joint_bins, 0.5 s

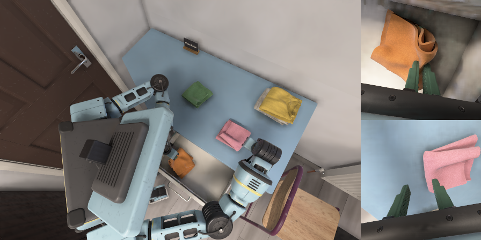R joints 112 16 -55 58 72 -95 5, 687 -120 912, 14 29 -95, -53 83 18, 43. L joints 112 21 -108 134 53 -75 151, 322 19 732, 17 -21 -96, -51 82 -27, 9. Torso joints 323. Base. Camera 385 -210 1746, 5 39 -92, 93 -36 -10

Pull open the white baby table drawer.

128 128 128 128 128 128 128 99 125 131 125 130 122 128 129 17 128 128 128 128
